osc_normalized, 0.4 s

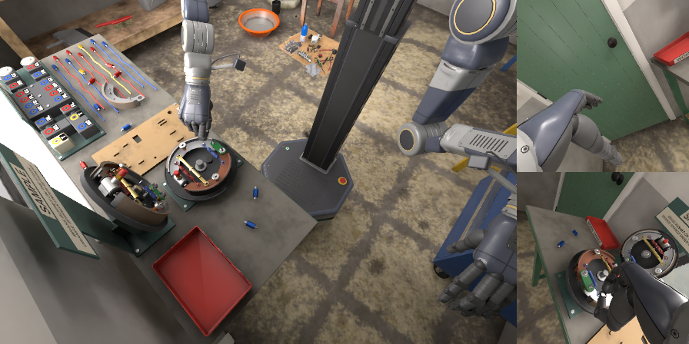R 436 -222 87, 3 2 -100, 88 48 4, 5, tips 18 33 106, 18 60 108, 6 45 65, -10 42 58, -21 41 52. L 442 404 164, 29 0 -96, -96 0 -29, 96, tips 15 12 123, 21 -106 124, 4 -106 125, -13 -107 122, -28 -104 102. Base. Camera 700 138 640, -40 -27 -88, -59 81 2

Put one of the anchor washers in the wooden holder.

[-0.102, -0.498, 0.005, -0.006, 0.010, -0.445, 1.00, 0.000, 0.000, 0.000, 0.000, 0.000, 0.000, 0.000, 0.000, 0.000, 0.000, 0.000, 0.000, 0.000, 0.000, 0.000, 0.000, 0.000, 0.000, 0.000, 0.000, 0.000, -1.00, 0.000, 0.000, 0.000, 0.000, 0.000, 0.000, 0.000, 0.000, 0.000, 0.000, 0.000, 0.000, 0.000, 0.000, 0.000, 0.000, 0.000, 0.000]
